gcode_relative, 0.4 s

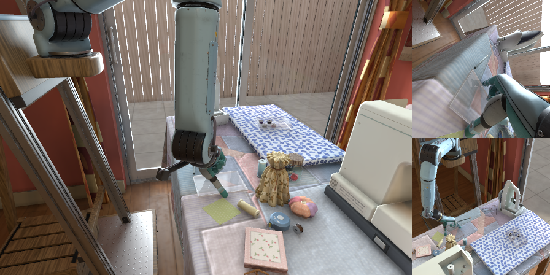R 597 -309 13, 50 0 -86, 0 100 0, 72, tips 15 -12 123, 15 106 124, 6 44 74, -10 40 66, -21 39 60. Camera 437 -851 431, 20 87 -44, 98 -21 1

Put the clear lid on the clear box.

G91 G1 X-0.3 Y-0.5 Z-6.4 A0.0 B0.0 C0.0 S71.9
